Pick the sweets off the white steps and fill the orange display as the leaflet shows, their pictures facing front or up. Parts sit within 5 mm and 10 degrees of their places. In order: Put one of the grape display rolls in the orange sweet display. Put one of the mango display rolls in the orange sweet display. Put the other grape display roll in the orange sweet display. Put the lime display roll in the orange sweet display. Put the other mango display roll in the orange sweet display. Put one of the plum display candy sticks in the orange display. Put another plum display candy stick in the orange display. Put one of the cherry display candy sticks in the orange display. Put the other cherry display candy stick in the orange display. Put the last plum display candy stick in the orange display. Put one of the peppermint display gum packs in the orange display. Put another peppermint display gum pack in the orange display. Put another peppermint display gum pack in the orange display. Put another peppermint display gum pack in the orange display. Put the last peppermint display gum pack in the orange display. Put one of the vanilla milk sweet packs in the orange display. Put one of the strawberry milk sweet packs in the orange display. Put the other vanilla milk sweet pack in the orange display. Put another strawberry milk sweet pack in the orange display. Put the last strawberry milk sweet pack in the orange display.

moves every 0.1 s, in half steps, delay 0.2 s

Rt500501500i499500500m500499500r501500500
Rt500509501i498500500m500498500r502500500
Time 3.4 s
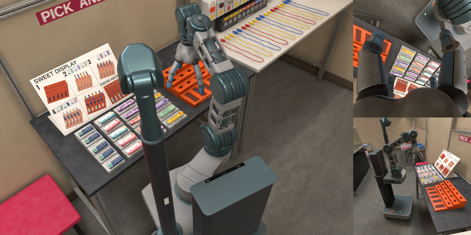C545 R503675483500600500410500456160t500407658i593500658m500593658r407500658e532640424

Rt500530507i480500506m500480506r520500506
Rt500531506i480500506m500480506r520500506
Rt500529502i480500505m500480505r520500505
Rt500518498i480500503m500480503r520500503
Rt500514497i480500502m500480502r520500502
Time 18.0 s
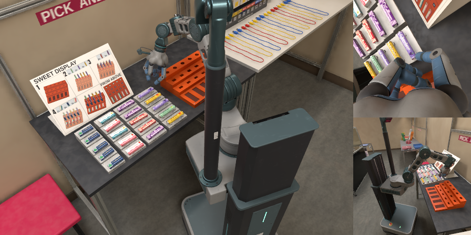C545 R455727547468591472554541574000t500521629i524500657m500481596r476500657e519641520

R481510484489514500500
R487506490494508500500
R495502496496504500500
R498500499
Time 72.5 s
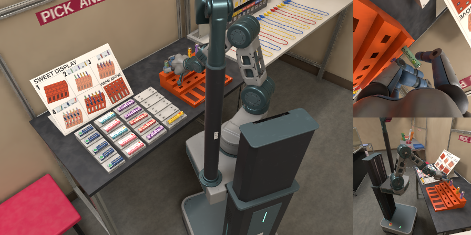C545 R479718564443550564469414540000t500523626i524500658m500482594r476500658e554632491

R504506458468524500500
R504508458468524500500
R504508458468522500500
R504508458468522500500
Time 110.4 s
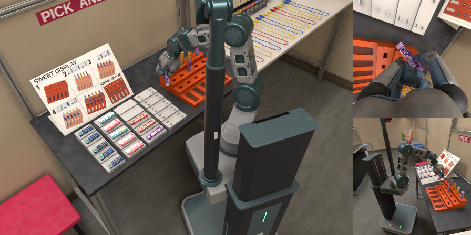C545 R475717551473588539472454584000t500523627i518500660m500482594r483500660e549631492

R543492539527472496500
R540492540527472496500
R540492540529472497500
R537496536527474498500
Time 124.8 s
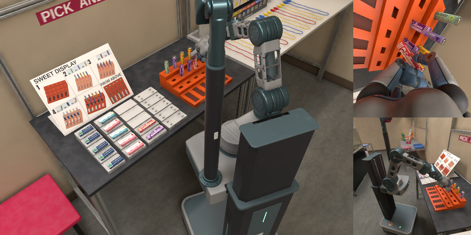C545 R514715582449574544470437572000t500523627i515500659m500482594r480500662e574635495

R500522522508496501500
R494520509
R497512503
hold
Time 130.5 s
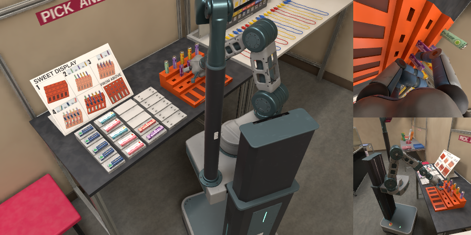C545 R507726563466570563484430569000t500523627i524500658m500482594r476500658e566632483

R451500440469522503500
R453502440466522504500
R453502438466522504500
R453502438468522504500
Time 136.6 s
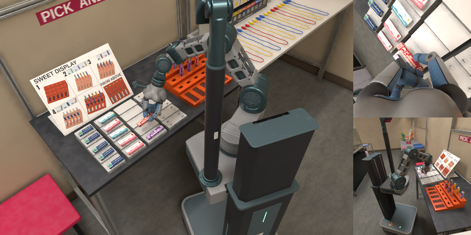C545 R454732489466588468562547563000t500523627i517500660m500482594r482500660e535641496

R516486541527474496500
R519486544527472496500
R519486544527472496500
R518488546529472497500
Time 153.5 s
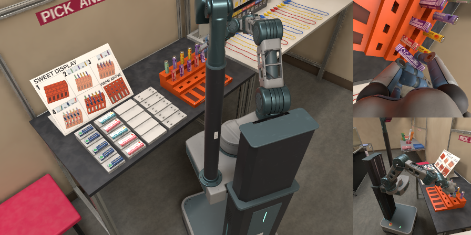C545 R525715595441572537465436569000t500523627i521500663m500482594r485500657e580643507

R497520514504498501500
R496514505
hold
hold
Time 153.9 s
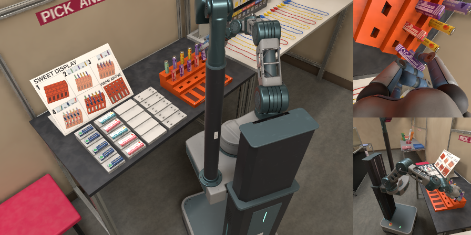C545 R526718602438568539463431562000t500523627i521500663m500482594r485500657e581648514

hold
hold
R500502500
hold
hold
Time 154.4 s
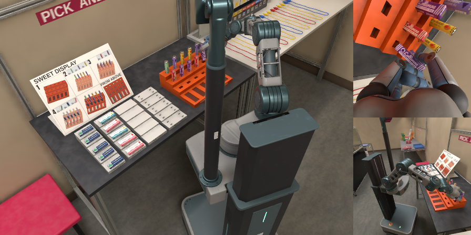C545 R526719602438568539463431563000t500523627i521500663m500482594r485500657e581649515

hold
R502502501499496504500
R504504501497494507500
R505508504496490511500
R505508504495488513500
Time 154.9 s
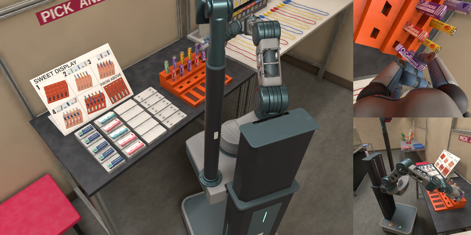C545 R526719602437568538463431562000t500523627i521500663m500482594r485500657e582649515

R505508504496490511500
R506506502496492509500
R501504498
R500506500
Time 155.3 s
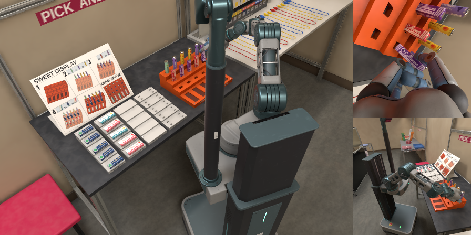C545 R527721603430564532464430562000t500523627i521500663m500482594r485500657e585655521

R499504504
R500502506502500501500
R500502504506500502500
R501504498512498503500
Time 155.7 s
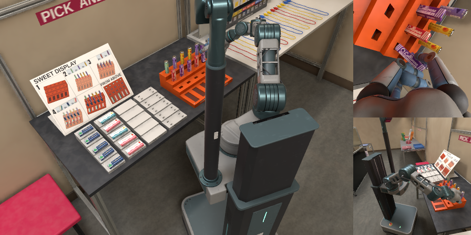C545 R527722603428563529465430562000t500523627i521500663m500482594r485500657e585657523

R503506488522498504500
R506510481530498506500
R508512475535498505500
R505514476535498505500e516508465
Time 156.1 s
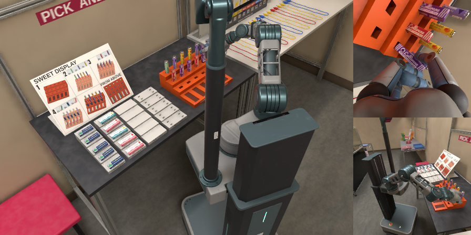C545 R527722603426558534465424556000t500523627i521500663m500482594r485500657e587657522

R504518484522500504500
R501520492
R499520497
R498520499
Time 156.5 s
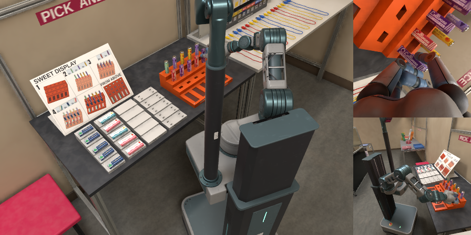C545 R528725599424547545468413537000t500523627i521500663m500482594r485500657e590658515

hold
hold
R500500500
hold
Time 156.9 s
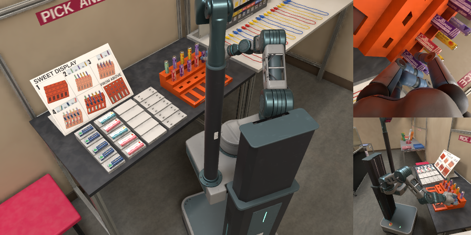C545 R528729599424547545468413537000t500523627i521500663m500482594r485500657e590659516

hold
Ri508500500r492500500
hold
Ri508500499r492500499
Ri508500499r494500500
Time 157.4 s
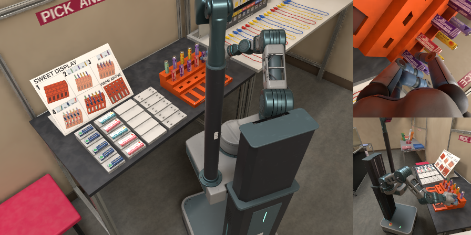C545 R528729599424547545468413537000t500523627i523500663m500482594r483500656e590659516

Ri507500499r498500501
Ri504500498r500500501
Ri501500498r501500501
Ri499500498
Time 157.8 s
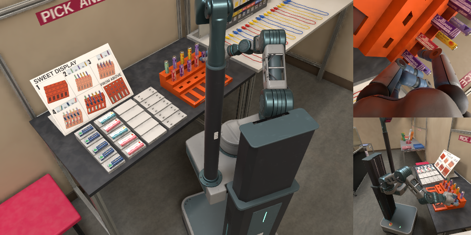C545 R528729599424547545468413537000t500523627i532500662m500482594r477500657e590659516

Ri498500497
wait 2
R513490488
R520482471496502499500
R506480447487508499500
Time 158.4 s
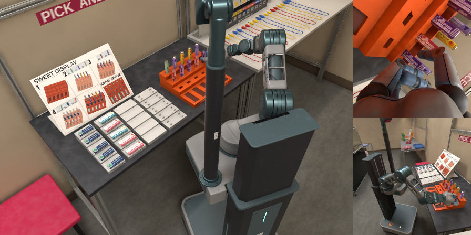C545 R528729598424547545468413537000t500523627i531500658m500482594r478500657e590659516

R478484426478512500500
R452492416475516499500
R439496411473518498500
R432498411470518499500
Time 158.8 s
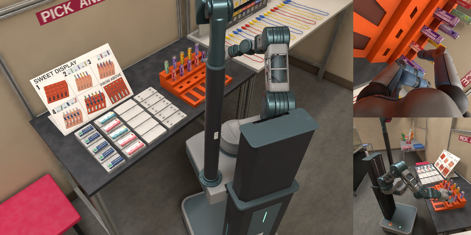C545 R528725587427552544471417548000t500523627i531500658m500482594r478500657e589652508

R429498414468518498500
R426498417470518499500e461462441
R424498416471518497500e461470446
R424498416471518497500e465478447
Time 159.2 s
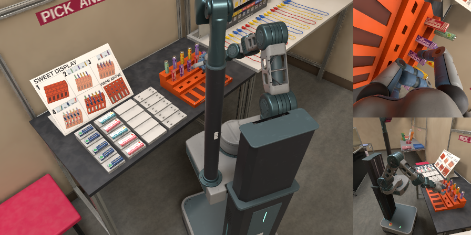C545 R514725568433561542478430568000t500523627i531500658m500482594r478500657e580640495

R422500420470518499500e469478460
R420498421470520499500e466486471
R416500424468518498500
R416498425471518497500
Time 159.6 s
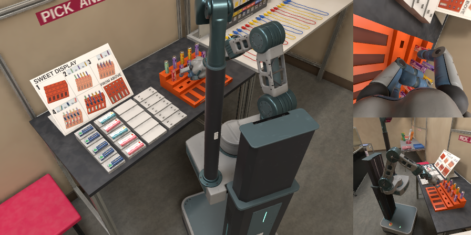C545 R498725551439570537488445583000t500523627i531500658m500482594r478500657e573635484

R416498425471518497500
R413498427470520499500
R412500428470520499500
R412500430470518499500
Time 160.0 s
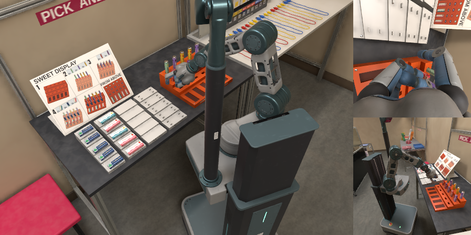C545 R481725535444578529499464593000t500523627i531500658m500482594r478500657e566633481

R411498432470518499500
R410498434472518500500
R410500434472518500500e436520509
R409500436470518499500
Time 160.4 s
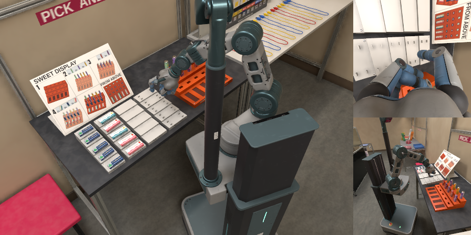C545 R463725520449584519512485598000t500523627i531500658m500482594r478500657e556634483

R409500438470520499500
R406500439472520500500
R405500441472518500500
R404498443471518502500
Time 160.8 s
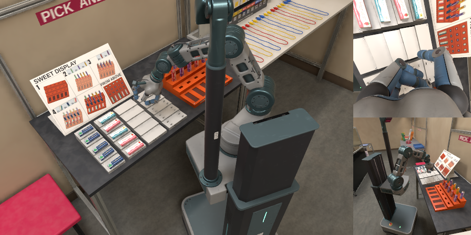C545 R444725507452587508526505597000t500523627i531500658m500482594r478500657e541638486

R403500446470518501500
R402500448470518501500
R402500450472518500500e420540511
R400500454472520500500
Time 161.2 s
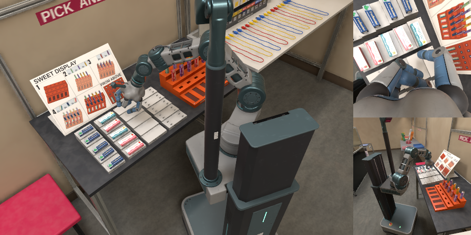C545 R424725495453588496538524589000t500523627i531500658m500482594r478500657e525644489

R398500459471520502500
R394500462471518502500
R397500461471518502500
R406504465473518502500
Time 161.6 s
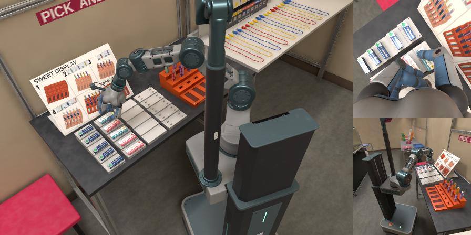C545 R403725485452587485550541576000t500523627i531500658m500482594r478500657e506652492

R423510472476514501500
R453518483484510502500
R479524494491506501500
R497520501497502501500
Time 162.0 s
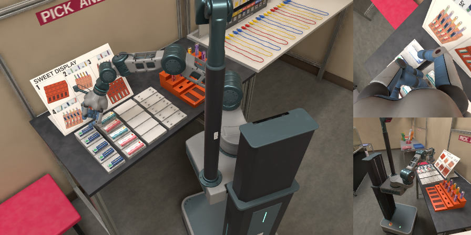C545 R385727478451584475558552562000t500523627i531500658m500482594r478500657e488660493

R499510502
hold
hold
hold
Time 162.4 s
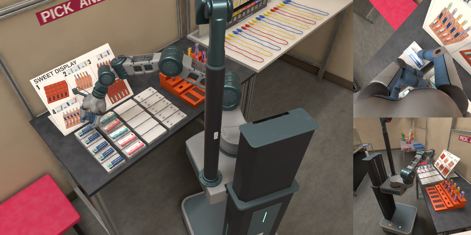C545 R383730477450583475559554560000t500523627i531500658m500482594r478500657e486662493

hold
hold
R501520503e499514502
R501540503e499524502
R499548502
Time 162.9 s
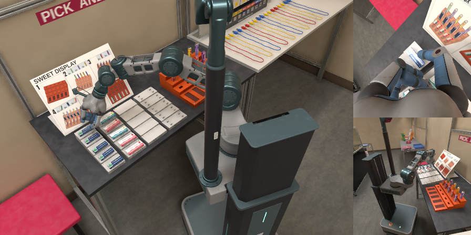C545 R383730477450583475559554560000t500523627i531500658m500482594r478500657e486662493

R500536500499500502500
R500522500
hold
hold
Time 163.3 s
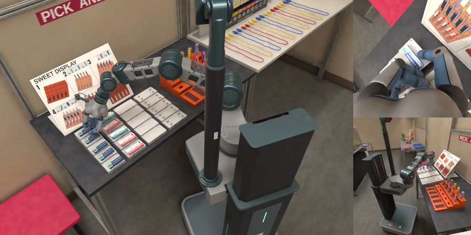C545 R384739478450583474559554560000t500523627i531500658m500482594r478500657e485666494

hold
Ri491500500r508500500
Ri492500501
Ri492500501r508500500
Ri492500501r508500500
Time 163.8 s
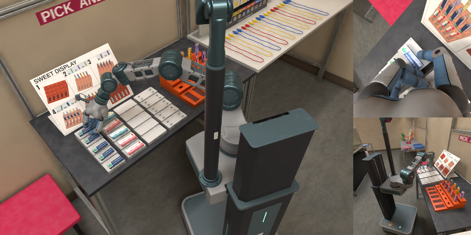C545 R383739478450582474559554560000t500523627i527500658m500482594r480500658e485667494

Ri491500499r508500500
Ri491500499r509500499
Ri490500499r513500496
Ri489500498r516500492
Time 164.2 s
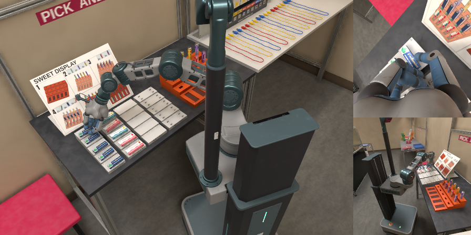C545 R384739477450582474559555560000t500523627i521500659m500482594r482500660e485667494

Ri489500497r513500493
Rr511500494
Rr510500494
hold
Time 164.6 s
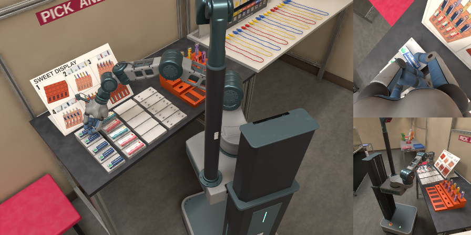C545 R384739477449582474558555560000t500523627i520500661m500482594r483500660e485666494

Rr512500494
Rr514500493
Rr516500492
R500496500
